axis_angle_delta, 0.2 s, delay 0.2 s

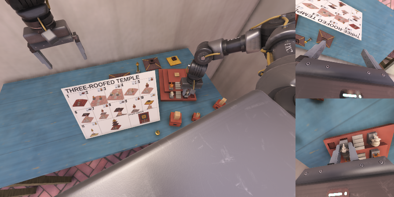R 401 -447 55, 0 1 -100, 45 89 0, 23. L 567 60 389, 0 0 -100, 5 100 0, 110. Base. Camera 112 -32 714, 47 -24 -85, -46 -89 0

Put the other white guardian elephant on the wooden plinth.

right position: 0.0 0.0 -1.7; gripper: 1.3
left position: 0.0 0.0 0.0
base: 0.0 0.0 0.0
